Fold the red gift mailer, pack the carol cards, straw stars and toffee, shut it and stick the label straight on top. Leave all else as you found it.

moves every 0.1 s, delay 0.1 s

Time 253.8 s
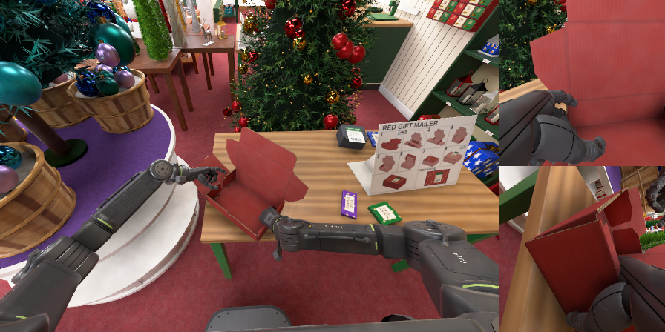C549 R520668325529589536421501561006t513529605i517548604m503548604r489546603l477547592e594599280 L468643349557578475452507413071t521498606i520394593m505433597r490448592l480464577e405603272 E497549

Lt493533485m499460496l493432495
Lt498515490m499483494l498464484
Lm500492496r500492495l501490491
Lt500502497l501496495
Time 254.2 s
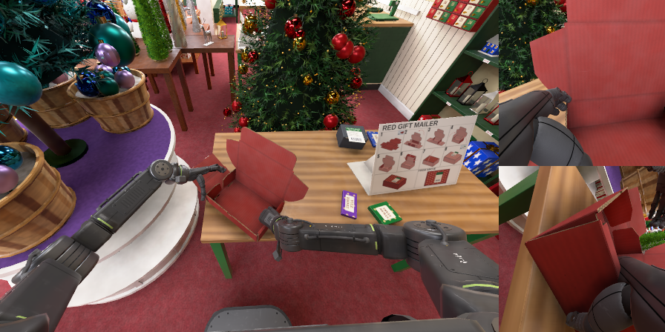C549 R520668325529589536421501561006t513529605i517548604m503548604r489546603l477547592e594599280 L468643349557578475452507413080t515530591i517390590m503392593r490392590l474399575e405603272 E497549

Ll501496496
Lt497500499l500497496
L497507502t498500499l499498497
L493517505
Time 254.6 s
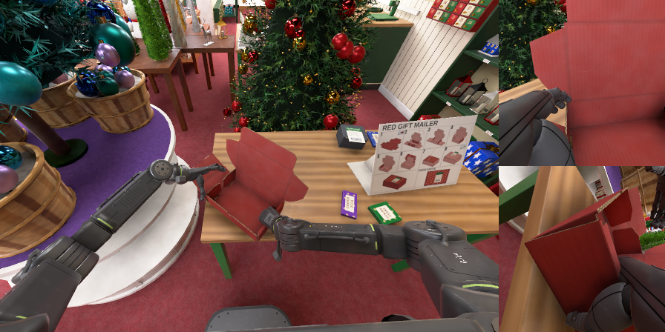C549 R520668325529589536421501561006t513529604i517548604m503548604r489546603l477547592e594599280 L468643349557578475452507413080t513531589i517390590m503389591r490389588l474396571e405603272 E497549

L493525507
L496528506
L500525503
L502519502
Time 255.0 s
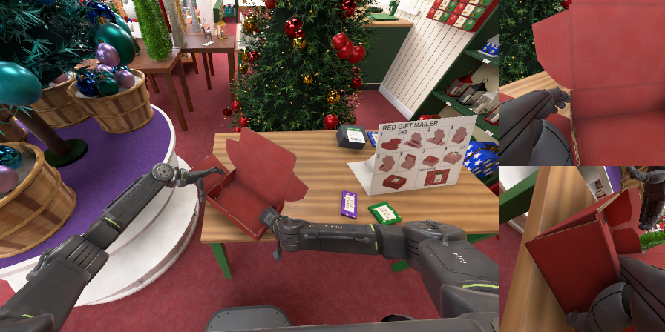C549 R520668325529589536421501561006t513529604i517548604m503548604r489546603l477547592e594599280 L466652351557578475452507413080t513531589i517390590m503389591r490389588l474395569e410605273 E497549

L504513500
L505510500
L506509499
L505509500
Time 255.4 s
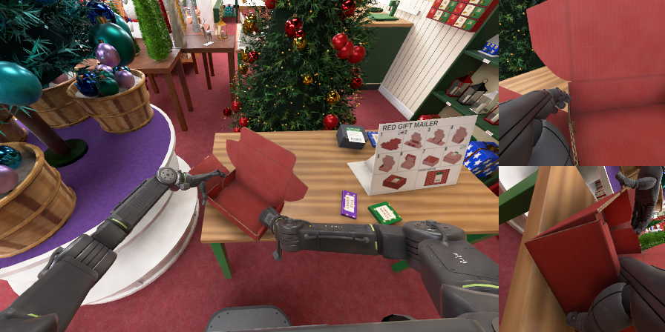C549 R520668325529589535421501561006t513529605i517548604m503548604r489546603l477547592e594599280 L468656352557578475452507413080t513531588i518390590m503389591r490389588l474395569e413607274 E497549

L504510500
L503510501
L503509501t500500501
L503509500i498501500
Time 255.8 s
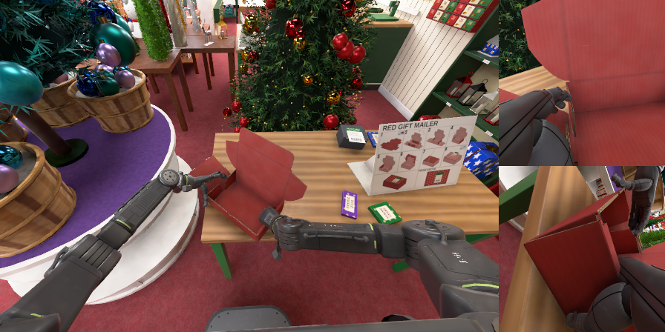C549 R520668326530589535421502562006t513529605i517548604m503548604r489546603l477547592e594599280 L468658352557578475452508413080t514532589i519389589m503389591r490389588l474395569e415607275 E497549

L503508500
hold
Lt496499500
Lt495499500
hold
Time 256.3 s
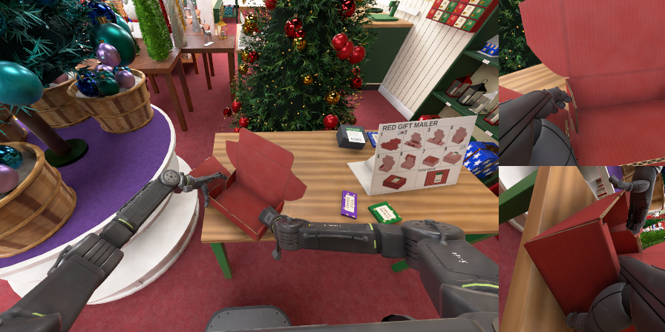C549 R520668326530589535421502562006t513529605i517548604m503548604r489546603l477547592e594599280 L468659352557578475452507413080t515532589i517390589m503389591r490389588l474395569e416607275 E497549

hold
Lt495499500
Rt503523490i500493497m500496499r501497499 Lt495499500
Rt505536479i499486493m501492496r501496498 Lt494499500
Rt507541472i499482491m501491495r501495498
R502510498t507541472i500482491m501490495r501493497l500498499
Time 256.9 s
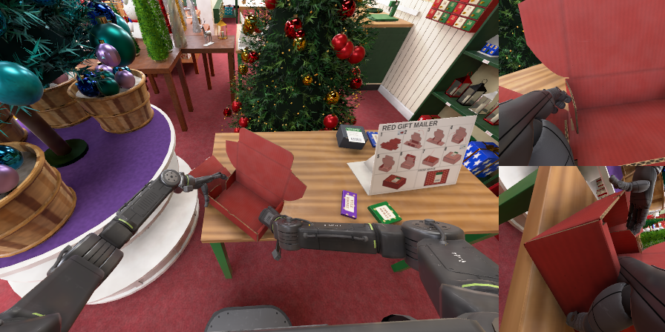C549 R520668326530589534421502562004t513530604i517547603m503547604r490546603l477547592e593599281 L468659352556579475452507413080t514531589i517390589m503389591r490389588l474395569e415607275 E497549

R502510499
R501511499
Lt495499500
R501512499
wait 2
R501512499
hold
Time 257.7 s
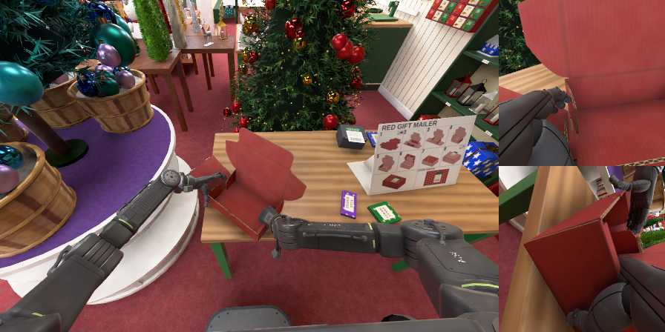C549 R519668326530589534421502562003t513530604i517545603m505546604r490545602l477545591e593600281 L468659353556579475452507413080t512531588i517390589m503389591r490389588l474395569e415607275 E497549

hold
Rt503524490i500491496m499496498r500497499
Rt500501500i500500501m500499500r500500501
Rt500499500i500501500m500501500r500501500l500501500
Rt500499500i500502500m501502500r500502500l500502500 Lt497499501
Rt501500499i500503500m501503500r500503499l500504500
Rt501500499i500504500m501503500r500504500l500504500
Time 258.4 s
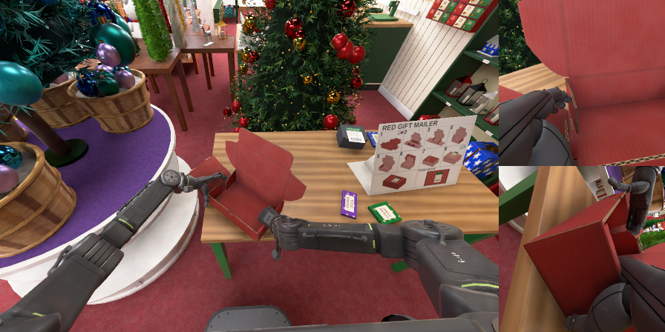C549 R519668326529589535421502561009t512525605i517546603m505547604r490547602l477547591e593600280 L468660352557579475452507413080t509531589i517390589m503389591r490389588l474395569e416607275 E497549

Rt501495499i500511502m500507501r500509500l499510501 Lt501500500
Ri501515502m499507501r500509500l500508501 Lt502500500
Ri501516502l500507500 Lt503500500
Rt500500501i502516502m498503501
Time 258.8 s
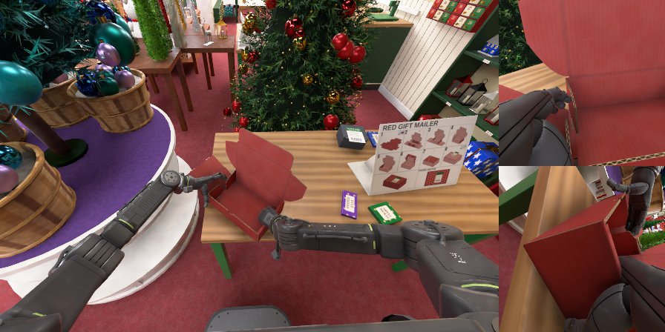C549 R519668326529589536421501561018t513521604i517552603m505553605r490555602l477555592e593600280 L469660352557578475452507413080t510531589i517390589m503389591r490389588l474395569e416607275 E497549

Rt500501500i502514502 Lt503500500
Rt500502500i502514502
R503509498i502514502
R503507498i502515502 Lt502500500
R503504498502500499500
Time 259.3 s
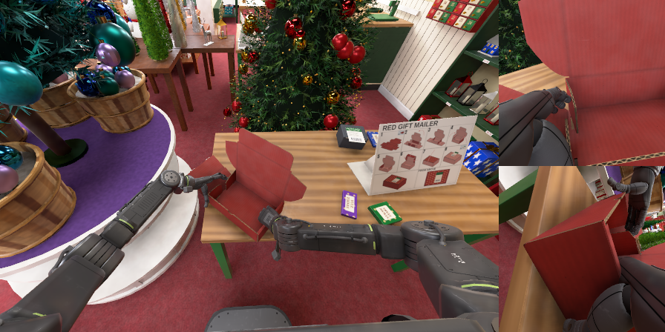C549 R519668326529589536421501561023t513522604i517559604m503556605r490557602l477558592e593600280 L469660352557578475452507413080t512531589i517390589m503389591r490389588l474395569e416607275 E497549

R503502498500501500500i502514502
R503499499498502502500e502497502
R502496499496504504500
R502494500495505506500i502505501
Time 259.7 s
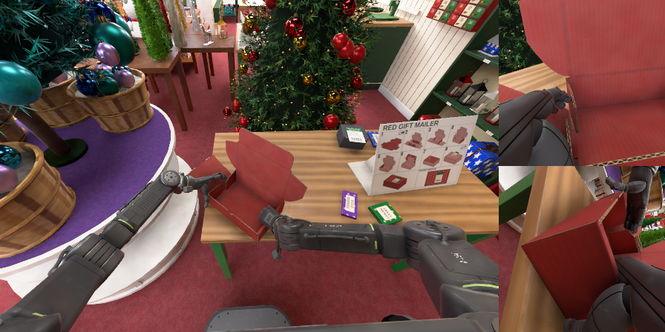C549 R520667325528590533422501563029t513522604i519570606m503556605r490557602l477558592e594599280 L469660352557578475452507413080t513531589i517390589m503389591r490389588l474395569e416607274 E497549

R502491501494505506500i500496500
R501491500495504505500i499489499
R500494500497503503500i498487499
Ri499491499
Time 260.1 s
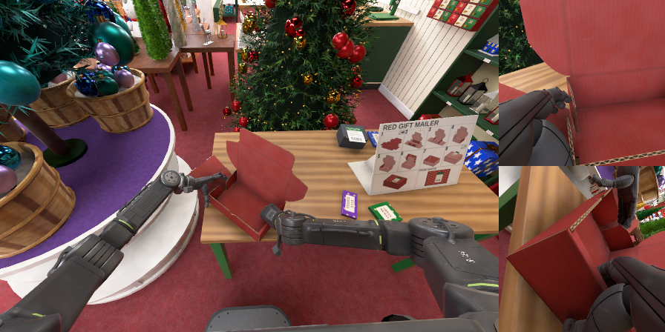C549 R520664325524594526426500567024t513522604i518562606m503556605r490557602l477558592e596597280 L469660351557578475452507413080t514531589i517390589m503389591r490389588l474395569e415608274 E497549

hold
Ri500498500 Lt499500500
hold
R501499499t500504500i500495500m500495500r500495500l500495500 L500495499
R502498499i500495500 L500487499
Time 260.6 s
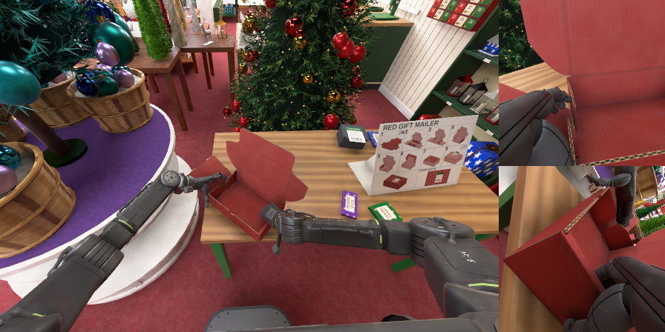C549 R520664325524594525426500567020t513523604i518556605m503555606r490556602l477557592e596597280 L469660351557578475452507413080t513531589i517390589m503389591r490389588l474395569e415607273 E497549

R503497499t500504500i500495500m500494500r500495500l500495500 L499475498501501501500
R503496498t500499500i500495500m500494500r500495500l500495500 L498465497503502501500
Ri500495500m500494500r500495500l500495500 L495458495505504502500
Ri500494500m500494500r500495500l500495500 L491455492507505503500e474484495
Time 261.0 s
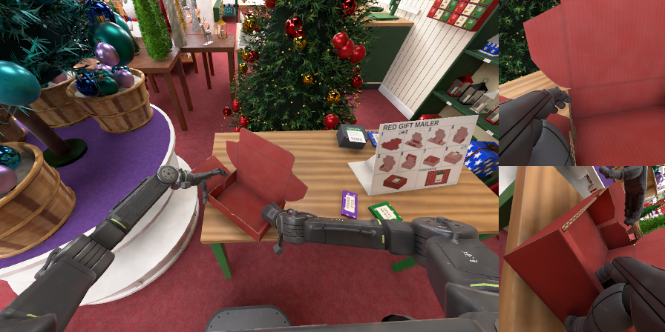C549 R521663325524594525426500568012t513525604i518550606m503549606r490550602l477551592e596596279 L468651351556579476451508413080t513531589i517390589m503389591r490389588l474395569e411606273 E497549

Ri500494500m500500499r500495500l500495500 L485458488509507504500
Rt500499500i500494500r500495500l500495500 L479463484511508504500
R501500499500499500500t500510498i499496498m500496498r500496500l500496500 L474469480512510505500
R502499500500497500500t501519494i499492496m500493498r500494500l500495500 L470475478514511506500
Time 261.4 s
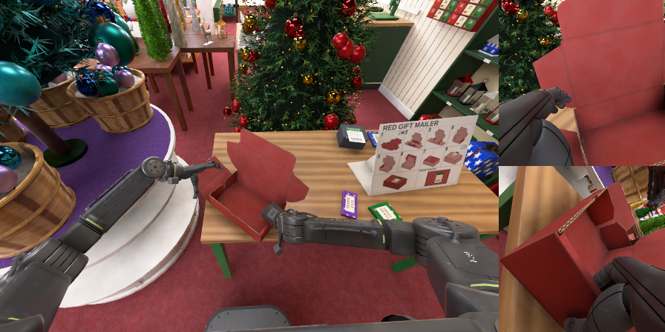C549 R521663325524594525426500567009t513523604i518543606m503546605r489544603l477544592e597596279 L461636347549585482442516420080t513531589i517390589m504389591r490389588l474395569e399600268 E497549

R505499502500495500500t503525490i499490494m501491497r501496498 L469481477515511506500
R507499504500492501500t503523491r501494497l501498499 L469486477515511506500
R510500507500489501500i499488494l501498499 L470490477515511506500
R511499508500486501500t500521492i499486494r500497499 L471493478515511506500
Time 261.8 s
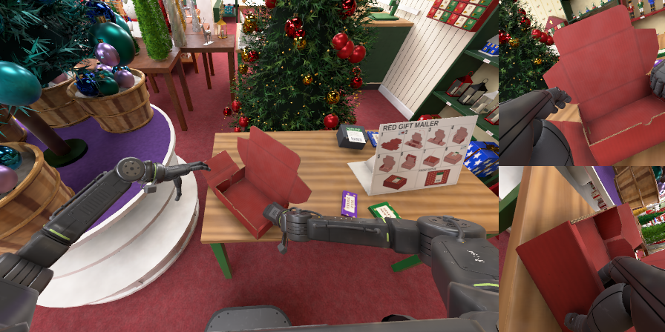C549 R522663326522594527422500562004t515527604i518545605m504543605r490541602l477541591e598595279 L452631340542591491432524430080t513531589i517390589m504389591r490389588l474395569e392597261 E497549

R512500509500484500500l499500500 L473496480515512507500
R511499510500483500500m500493497 L475498481514511507500
R510500511500483500500 L478500483514511507500
R510500511500484500500 L480501485514511506500
